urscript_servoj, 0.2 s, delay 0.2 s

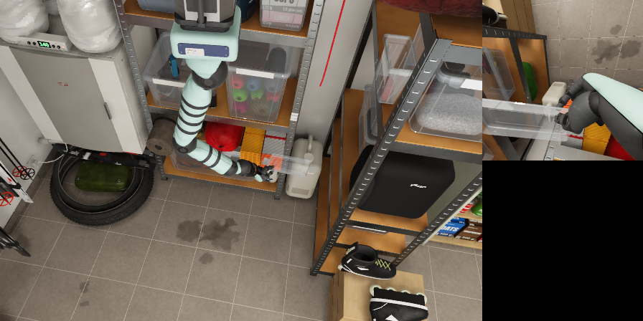R joints 88 -23 77 -26 -18 152, 147 -262 826, 68 -70 -21, -18 11 -98, 0, tips 15 35 124, 21 55 125, 5 45 63, -12 43 55, -28 40 51. Torso joints 591. Base. Camera -903 -138 2341, 58 2 -81, 7 -100 3
servoj([1.5331, -0.4056, 1.3452, -0.4496, -0.3102, 2.6594])
rq_move(255)
set_thumb([0.015, 0.035, 0.124])
set_index([0.021, 0.055, 0.125])
set_middle([0.005, 0.045, 0.063])
set_ring([-0.012, 0.043, 0.055])
set_little([-0.028, 0.040, 0.051])
set_torso([0.591])
set_base([0.000, 0.000, 0.0000])

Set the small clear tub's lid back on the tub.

servoj([1.5991, -0.3459, 1.2059, -0.6032, 0.1894, 2.5191])
set_thumb([0.023, 0.071, 0.104])
set_index([0.019, 0.028, 0.110])
set_middle([0.005, 0.044, 0.063])
set_ring([-0.012, 0.042, 0.056])
set_little([-0.028, 0.041, 0.051])
